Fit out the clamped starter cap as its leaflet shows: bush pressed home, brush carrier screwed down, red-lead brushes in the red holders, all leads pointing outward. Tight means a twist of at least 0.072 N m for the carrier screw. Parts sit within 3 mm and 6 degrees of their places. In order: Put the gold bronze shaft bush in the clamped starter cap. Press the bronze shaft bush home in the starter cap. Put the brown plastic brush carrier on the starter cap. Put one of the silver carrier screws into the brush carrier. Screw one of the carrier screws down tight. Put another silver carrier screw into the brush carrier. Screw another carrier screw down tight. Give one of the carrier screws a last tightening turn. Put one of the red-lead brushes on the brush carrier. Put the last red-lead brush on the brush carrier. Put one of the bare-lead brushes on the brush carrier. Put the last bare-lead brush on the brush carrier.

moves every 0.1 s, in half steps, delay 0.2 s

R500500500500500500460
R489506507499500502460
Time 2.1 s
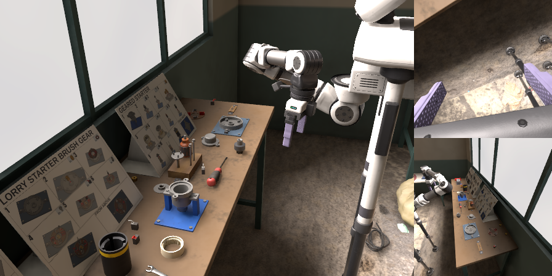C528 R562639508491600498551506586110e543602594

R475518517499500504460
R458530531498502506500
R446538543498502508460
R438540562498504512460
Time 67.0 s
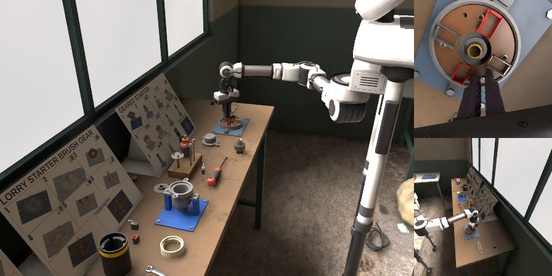C528 R517694664500600499406500465008e607638653

R500500500503620499500
R500500500502620501500
R500500500500620500500
R502500501500620500500
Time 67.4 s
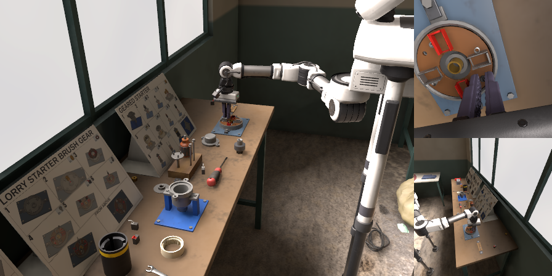C528 R517694665501600499413501549008e606638653

R500500500501620498500
R500500500501620498500
R500500500500618500500e502508501
R500500500502618501497
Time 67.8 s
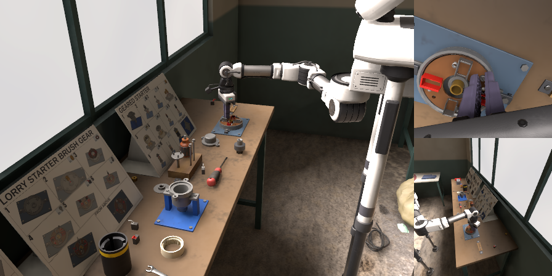C528 R517694665501600499481501598008e606638653

R500502500501620498500
R500502500501620498500
R500502500500598500500
R500502500500552500500
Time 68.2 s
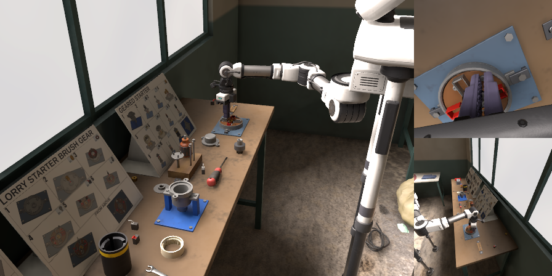C528 R517694665501600498562501578000e606638653

hold
hold
R500500500500500500514
hold
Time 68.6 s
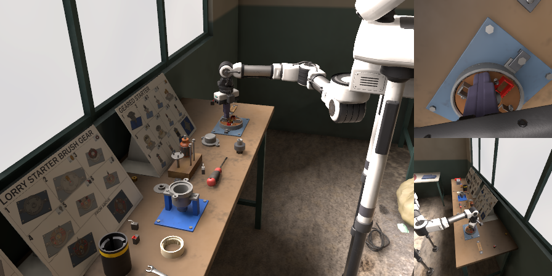C528 R517694664501600498585500553000e606638653

hold
hold
hold
R499498502512492508500
R499496504529482520500
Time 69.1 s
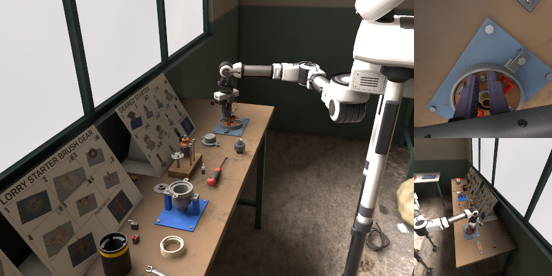C528 R517694664501600498585500553014e606638653

R498494506539478528500
R496494505541478530500
R495496503540478532500
R496496501537480535500
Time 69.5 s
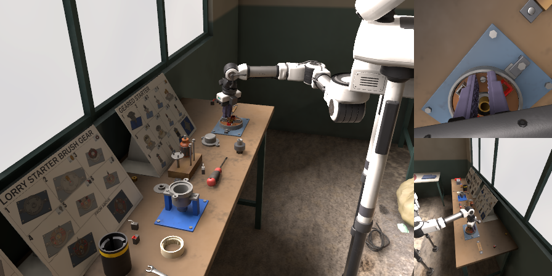C528 R517693665488598515579500561014e614637654

R497498501536480537500
R497500503534482537500
R498504499525486527500
R498510499
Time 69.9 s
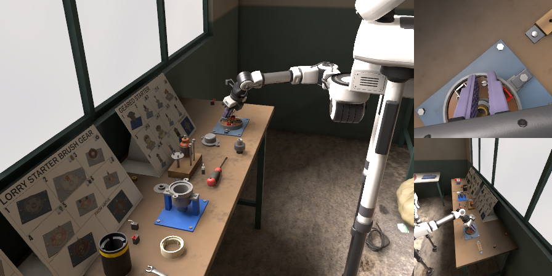C528 R516692666461584537569500572014e629640653

R500512500
hold
hold
R502508501499500497486
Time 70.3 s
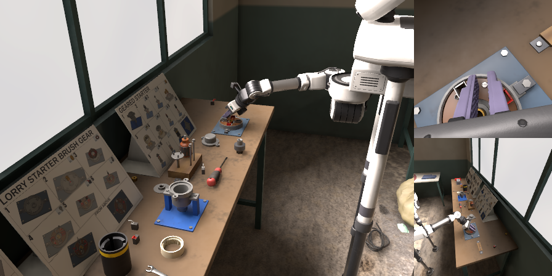C528 R515693666449574543564500576014e635645652

hold
hold
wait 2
R500508500
R500508500498508499500
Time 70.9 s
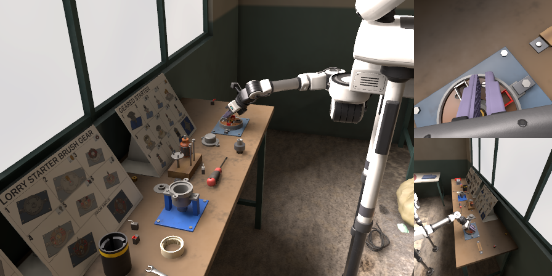C528 R516693666448574543564500577008e635645652

R499508502498526499500
R501508503497542497500
R501508503497550497500
R501508503498552499500
